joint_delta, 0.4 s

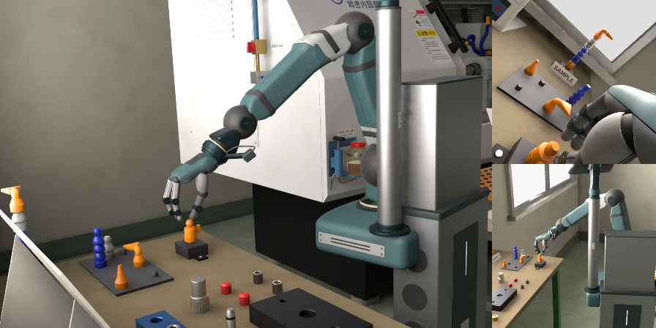R joints -68 8 120 6 0, 243 501 87, 6 16 -99, 36 92 17, 15, tips 15 30 125, 22 60 126, 4 59 125. Torso joints 492. Base. Camera -684 1230 415, 70 -69 -19, -71 -70 -5

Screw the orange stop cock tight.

R526515533323501581t500460500i499546499m500547501 B500500500
